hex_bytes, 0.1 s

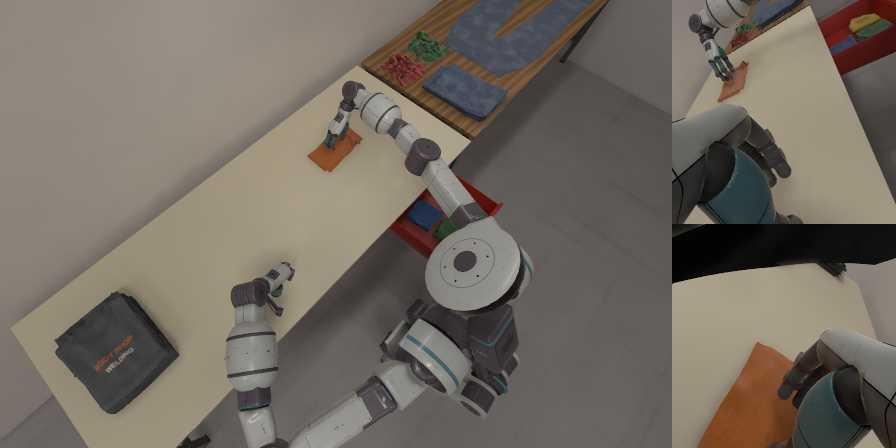R 35 1329 1067, -4 100 -3, -66 -4 -75, 51, tips 21 22 154, 30 94 155, 6 94 154. L -167 1243 338, 0 100 -1, -43 0 -90, 44, tips 21 -26 153, 30 -90 154, 6 -90 154. Base. Camera 2178, 2 90 43, 100 -2 0

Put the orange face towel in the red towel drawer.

8087F585B80080080091A800800800800800800800800800800800800800800800A04800800800800800800800800800800800800
